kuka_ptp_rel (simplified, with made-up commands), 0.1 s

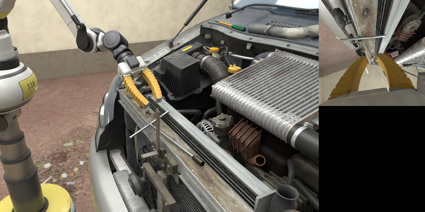R joints 20 53 144 -34 46 -122, 729 -364 1117, 51 -61 -60, 84 52 19, 30. Torso joints 327. Camera 755 -1155 1480, -1 90 -43, 100 1 0

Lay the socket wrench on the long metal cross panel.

PTP_REL {A1 -0.16, A2 -1.08, A3 -0.47, A4 -0.11, A5 0.10, A6 0.17}
GRIP(29.8)
